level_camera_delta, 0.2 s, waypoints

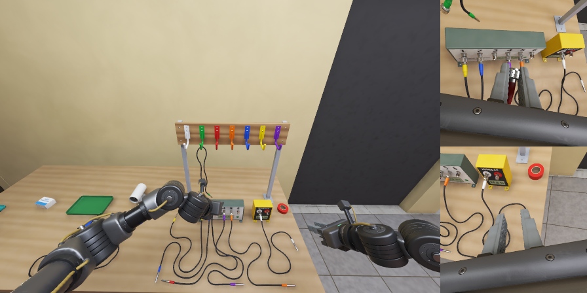R 346 559 352, -23 71 67, 94 0 33, 22. L -17 578 457, 32 74 60, 94 -16 -31, 14. Base. Head 0 31. Camera 787, 0 52 85, 100 0 0

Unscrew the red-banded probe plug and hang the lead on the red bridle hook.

R500500500 L502438504508509494486 E499501
